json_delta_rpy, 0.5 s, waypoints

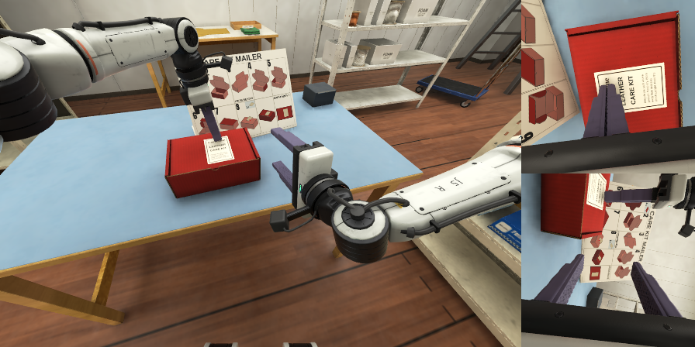R 504 -42 172, 92 32 -22, 21 7 98, 77. L 644 134 115, 6 -13 -99, -96 -29 -2, 1. Base. Head 0 46. Camera 151 0 454, 70 0 -72, 0 -100 0

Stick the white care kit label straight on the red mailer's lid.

{"right": {"position": {"x": 9.4, "y": -48.6, "z": 12.8}, "rotation": {"roll": -0.2, "pitch": 1.3, "yaw": 1.7}, "grip": 0.70}, "left": {"position": {"x": 3.0, "y": 1.5, "z": -7.0}, "rotation": {"roll": 0.0, "pitch": -0.3, "yaw": 0.1}, "grip": 0.04}, "base": {"forward": 0.1, "left": 0.0, "turn_left": 0.0}}
